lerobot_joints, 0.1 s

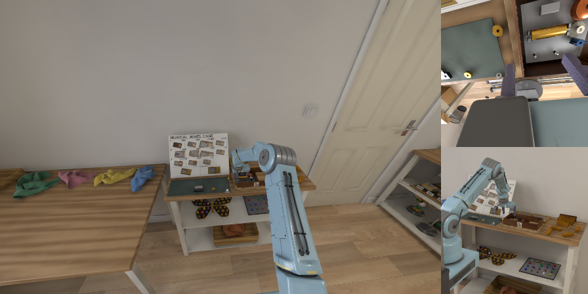R joints 10 55 20 76 -37 44 4, 732 9 887, 26 2 -97, 4 -100 -1, 71. Torso joints 524. Base. Camera 29 176 1535, 85 -8 -52, -10 -100 0
{"j1.pos": 10.5, "j2.pos": 54.7, "j3.pos": 20.1, "j4.pos": 76.3, "j5.pos": -36.6, "j6.pos": 43.9, "j7.pos": 3.9, "grip.pos": 99, "t1.pos": 524.5, "forward.pos": 0.0, "left.pos": 0.0, "turn_left.pos": 0.0}

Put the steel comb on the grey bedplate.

{"j1.pos": 4.6, "j2.pos": 55.2, "j3.pos": 18.9, "j4.pos": 74.4, "j5.pos": -36.5, "j6.pos": 48.7, "j7.pos": 6.1, "grip.pos": 100, "t1.pos": 524.5, "forward.pos": 0.0, "left.pos": 0.0, "turn_left.pos": 0.0}
